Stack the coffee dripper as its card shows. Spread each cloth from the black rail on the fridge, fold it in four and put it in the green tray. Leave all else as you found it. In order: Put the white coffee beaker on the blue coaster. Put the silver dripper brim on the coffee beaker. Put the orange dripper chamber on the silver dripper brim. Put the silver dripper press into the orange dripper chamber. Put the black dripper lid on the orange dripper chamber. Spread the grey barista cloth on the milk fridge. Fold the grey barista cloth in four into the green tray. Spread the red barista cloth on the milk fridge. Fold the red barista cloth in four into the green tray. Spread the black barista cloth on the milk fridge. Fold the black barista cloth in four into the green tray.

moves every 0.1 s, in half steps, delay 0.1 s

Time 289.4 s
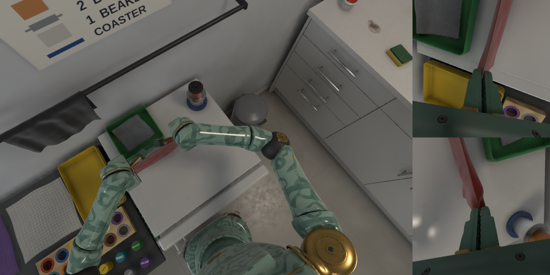C572 R475699317480593530447464577002e556668295 L429700286480593530553536423003e417668203

R515538477513500508500 L515540477512500509500
R527534463511500507500 L526536461511500507500
R530530455509500507500 L530532455511500507500
R532532454509500507500 L530532453509500507500
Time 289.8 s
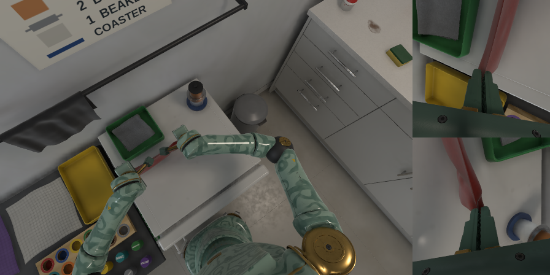C572 R478707312474589538450454573002e565675293 L433707280474589538551546427003e415676196

R531536457511500507500 L530536455509500507500
R528538460511500507500 L527538458511498507500
R526538461511500507500 L526538461511498507500
R528542460511500507500 L526542461510500509500
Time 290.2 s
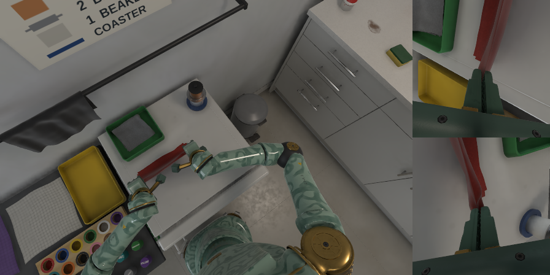C572 R485715302469584545452445569002e574681289 L439715271469584545548555432003e415683188

R527542463511500507500 L524542461510500509500
R525542463511500507500 L525540463512500509500
R524538466511500507500 L524538466511500507500
R521530471511500507500 L521532469508500505500
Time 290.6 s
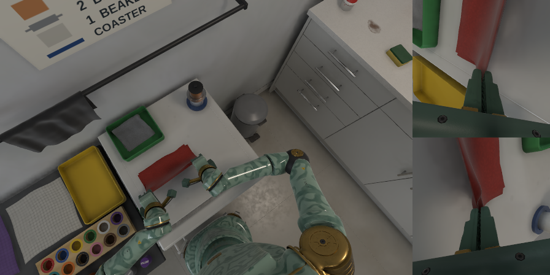C572 R491724294464578551456437564002e581688284 L445724263464578552544563436003e417690180

R520526474508500505500 L518526472506500506500
R514520480506500504500 L514520480504500505500
R510514486 L510514486503500503500
R505508492 L505508492
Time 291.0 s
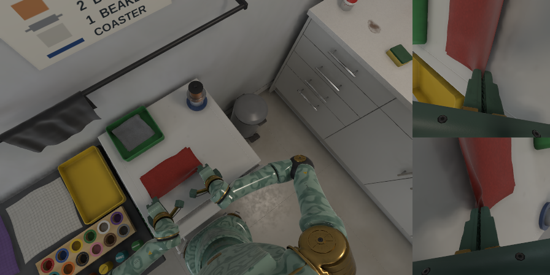C572 R494730289461574555458432561002e584690281 L449730258462574555542567439003e418694177

R501500497502500499500
hold
hold
hold
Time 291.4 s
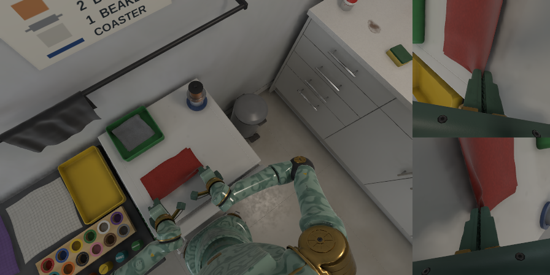C572 R495730288462573556458432560002e584691281 L449731257461573556542568440003e419694176

hold
hold
L498500501
R502500499
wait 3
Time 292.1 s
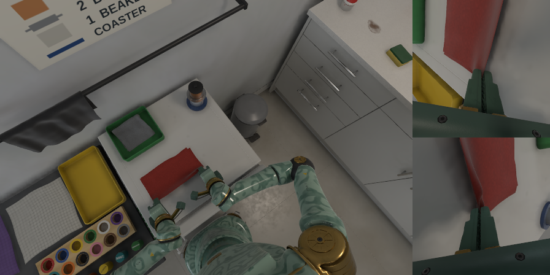C572 R495730288462573556458432560002e585691281 L449731257461573556542568440003e418694176

R501500502501502502511 L499498498500500500510
R501500502501502502512 L501496496502500499511
R501500497 L504498494
R504498492 L505498492
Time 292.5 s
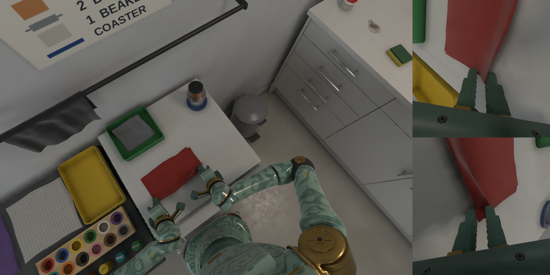C572 R495730288461573556459432560014e585691280 L449730256462573556542568440014e418694176

R508496487 L509496488
R513494483500500500503 L511494483498500501504
R515488477497500497500 L515488477495500498500
R515480477491500493505 L517482477492500495504
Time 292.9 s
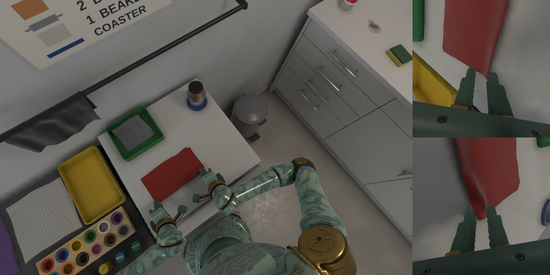C572 R497729284462574556458433561017e586692279 L452729253462574555543567439018e419695174

R509478484484500491500 L512476485486500490500
R504474494481500488505 L504472494480500486505
R500470500477500483500 L498470501475500484500
R495468504474498480500 L498468505474498482500
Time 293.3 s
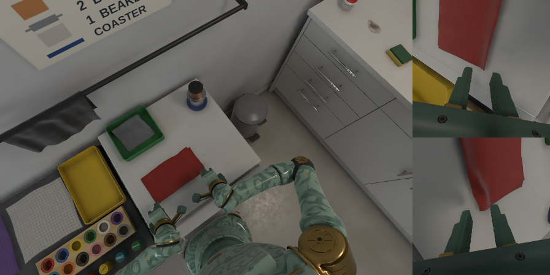C572 R499723282470584544452446570027e583690282 L453723251470585544548553430027e420695177

R489476510476492481500 L500476506479490482500
R485486518481484483503 L505486507481482483504
R484494521486476484500 L505494507486476484500
R482498521488472485500 L507500508488474485500
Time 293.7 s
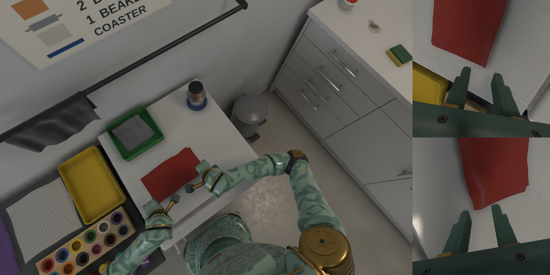C572 R496720286478593528438464570030e577685286 L454720252478593528563536431031e421692185

R482500521488472485500 L509502507488472485500
R482502521488472485503 L509500507488470485500
R482502521488472485500 L507500508488470485500
R485500523488472485500 L508500505490472484504
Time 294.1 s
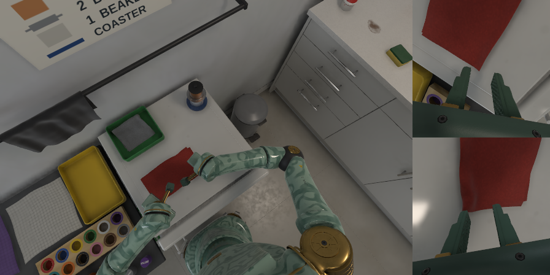C572 R492720291485598516420479556033e571682289 L455720254485598515580521445031e421688191

R483498523489470487500 L508500505490472484500
R484500521489472487500 L509500507488472485500e506490517
R484500521490472484500 L512500509488472485500
R483500523491472486503 L512500509491472486500
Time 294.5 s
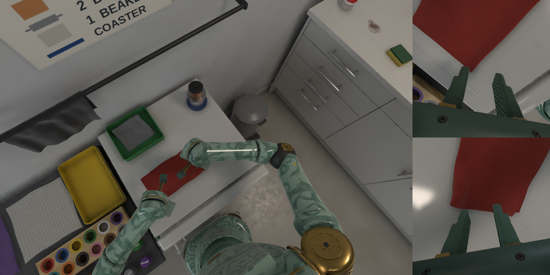C572 R488721296494600505408493538033e563678290 L457720256494600505592507463035e422685196

R480500520492470490500 L510500509493470488500
R477502513495468493500 L512502510495470491503
R473502508499468496500 L514502514497468497500
R468502505499468498500 L516502515500466500500
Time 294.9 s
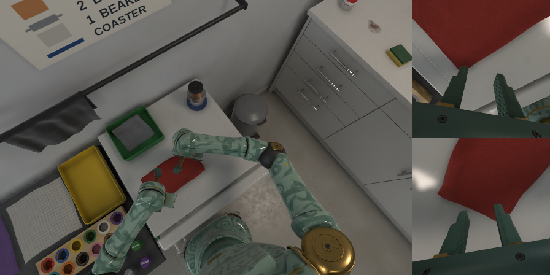C572 R483721299500600499401500515036e554677290 L460721259500600500599500486038e423683199

R468502505500468500500 L516502515500466500500e516502513
R468502505503466501503 L515502518500466500500
R468502505503466501500 L517502517502466499500
R468502505501466502500 L516502515502466499503
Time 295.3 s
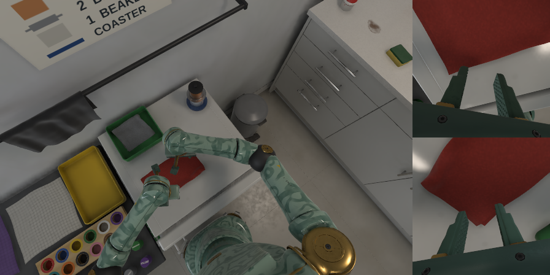C572 R475722301500600500401500489039e546677287 L464722263500600500599500512038e427683203

R465502504500466500500 L514502516500468500500
R467504503500466500500 L516502515500468500500
R469504496501470502500 L517504517500470500500
R468504488501472502500 L522504520500472500500
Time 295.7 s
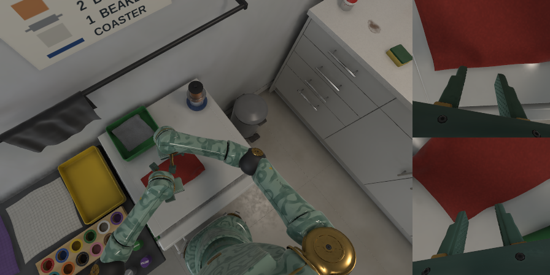C572 R468723301500600500407500464039e538676284 L467723267500600500593500537041e430681206

R470504481501476502500 L522504520500476500500
R471504474500480500500 L520504520502480499500e524504515
R477504477500484500500 L517502517502482499500e524504513
R480502480501486502500 L516502513500486500500
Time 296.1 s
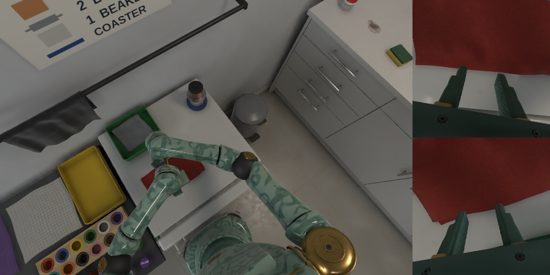C572 R461724297500600500414500449039e532676281 L471724271501600500585500552041e435681210

R486502484501488502500 L512502510500490500500
R490502489500492500500 L509502507501492502500
hold
R499498498
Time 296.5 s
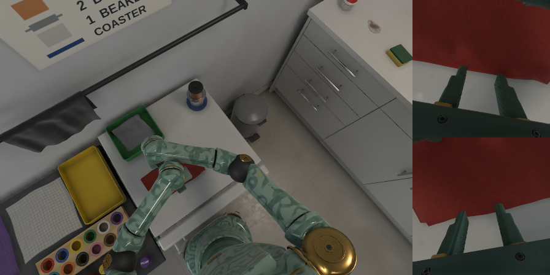C572 R459725294500600500417500444039e530676279 L473724273500600500582500557041e437680212

hold
hold
R501508502500500500503 L501502502
R499516503 L501506502
R500512500 L501504502
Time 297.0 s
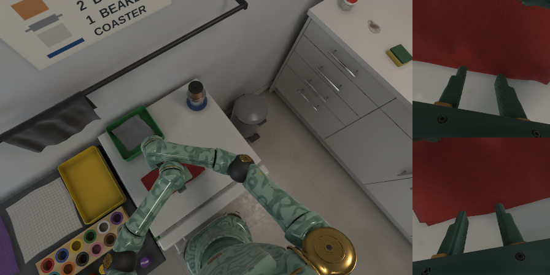C572 R459726295500600500417500444042e530676279 L473725273500600500582500557041e437681212

R500502500
hold
hold
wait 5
Re501512502 Le494506502
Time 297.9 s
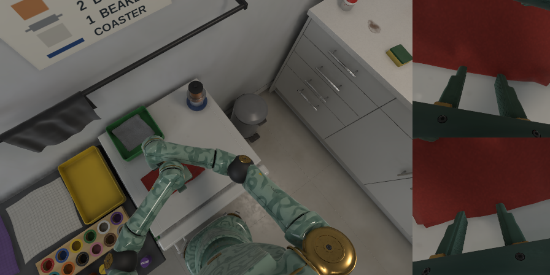C572 R459727295500600500417500444042e530676279 L473725274500600500582500557041e437681212

R499498498e500518506 L499498498e491510505
R500498500e502518510 Le488510509
Re501516515 L500496500e489510510
R500496500e502520516 Le488512513
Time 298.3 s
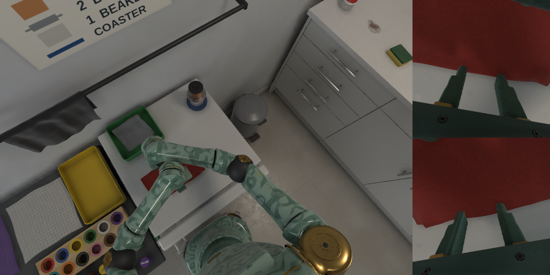C572 R459727295500600500417500444042e530680281 L473725273500600500582500557041e435683213

Re500522517 Le484512514
R500498500500500500500e499524522 Le481512518
Re498524524 Le479512518
R500498500e498522524 Le480512520
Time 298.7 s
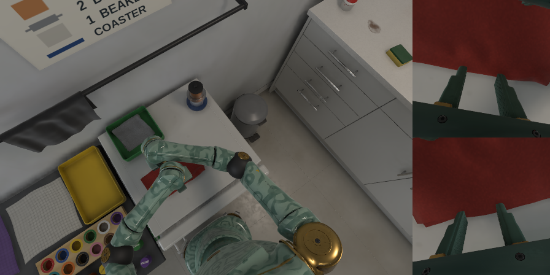C572 R459727295500600500417500444042e530686286 L473725273500600500582500557041e431686217

Re496520525 Le480510520
R500496500500500500500e496518525 Le480508520
Re496516525 Le482508519
R500500500e496514525 Le482508519
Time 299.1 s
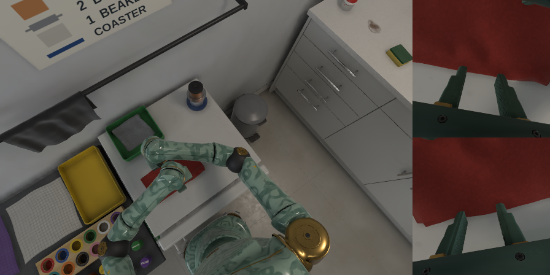C572 R459726295500600500417500444042e529690291 L473725274500600500582500557041e427688221

Re495512527 Le482506519
Re496510525 L500500500e483506519
Re497508520 Le487504516
R499498498e497506516 Le490504512
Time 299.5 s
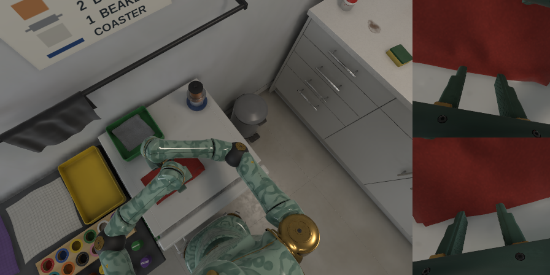C572 R459727295500600500417500444042e529693297 L473725274500600500582500557041e423690225

R499500498e496506512 L501500497e493504509
Re497504510 Le494504506
L500502500
hold
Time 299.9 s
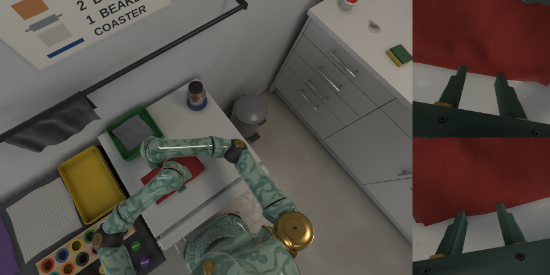C572 R459727295500600500417500444042e528694299 L473725274500600500582500557041e422690227

hold
L501500497
hold
hold
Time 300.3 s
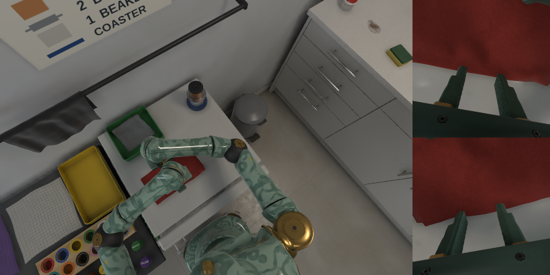C572 R459727295500600500417500444042e528694299 L473725273500600500582500557041e422690227

R500506500 L501508502
R500516500 L502518506
R500522500500498500500 L503528508
R501526502 L503532508
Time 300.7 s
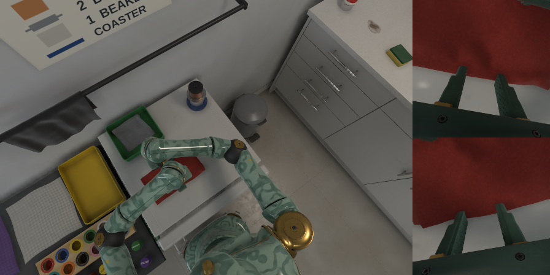C572 R459730295500600500418500443042e528696298 L473729275500600500582500557041e423693227

R500524500 L501528504
R500520500 L501526502500500500500
R500516500 L500520500
R500510500 L502512499
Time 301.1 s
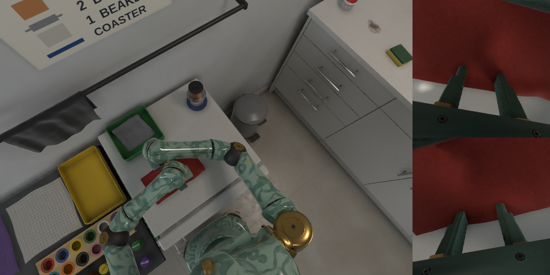C572 R459734296500600500418500443042e528700297 L474735275500600500582500557041e424698226

L499506498
hold
hold
R502508499500500500490 L500506500500500500497
hold
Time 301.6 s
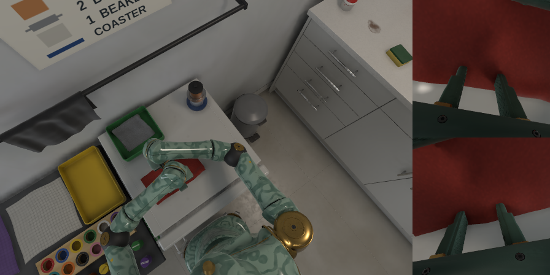C572 R459734296500600500418500443042e529700297 L474735275500600500582500557041e424698226

L499506498499500498497
hold
L502506499500500500497
hold
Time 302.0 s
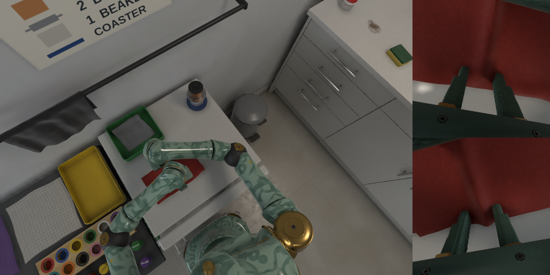C572 R459734296499600500418499443033e529700297 L473735275500600500582500557033e424698226

R500508500499500498490 L500506500499500498497
R500508500499500498490 Le502514499
L500508500498500501497
R502510499500500500500
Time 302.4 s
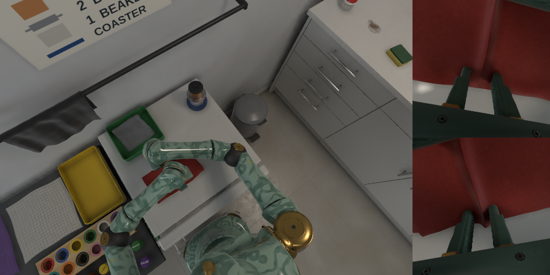C572 R458734295500600500418500443023e528700297 L474735275500600500582500557028e425699226

L500508500500500500497
hold
L499508498499500498497
hold
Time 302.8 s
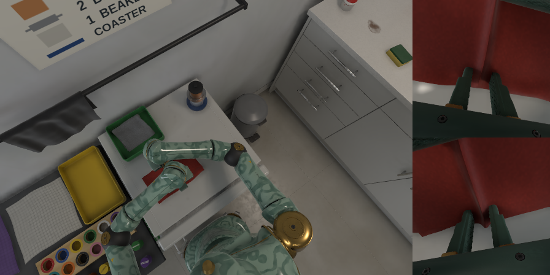C572 R459734295499600501418500443023e528700297 L474735275500600500582500557023e424699226

R502510499499500498490 L500508500500500500497
hold
L500508500500500500497
hold
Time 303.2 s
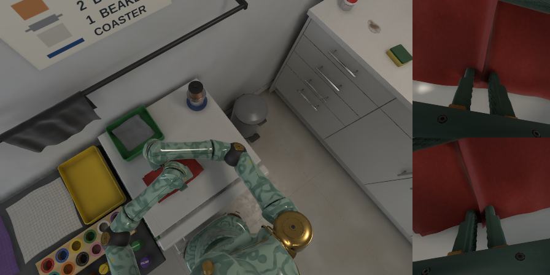C572 R459734295499600501418500443014e528700297 L473735275500600500582500557018e424699226

L500508500499500498497
hold
L500508500500500500497
hold
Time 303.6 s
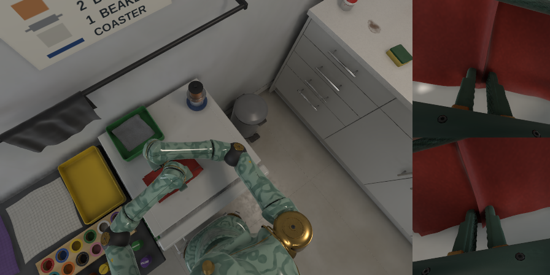C572 R459734295499600501418500443014e528700297 L473735275500600500582500557014e424699226

R500510500500500500493 L502508499498500501497
R500510500500500500493
R503510501 L500508500499500498497
hold
